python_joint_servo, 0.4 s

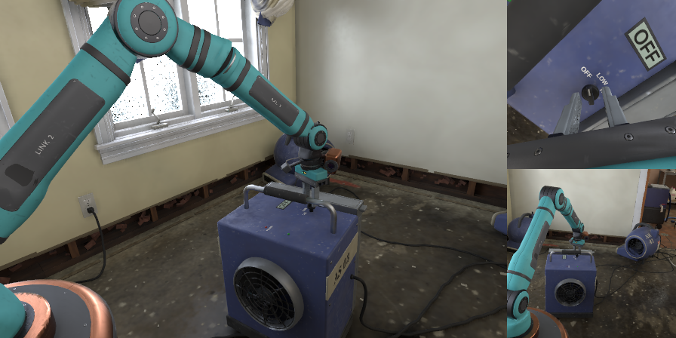R joints 14 42 88 -1 50 4, 922 -215 510, 1 -1 -100, 30 96 -1, 32. Camera 147 -732 983, 66 66 -35, 69 -72 -6
arm.servo_j([0.242, 0.729, 1.528, -0.010, 0.870, 0.064])
arm.gripper.move(0.032)

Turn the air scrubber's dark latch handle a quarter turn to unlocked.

arm.servo_j([0.212, 0.689, 1.524, -0.157, 0.871, 0.449])
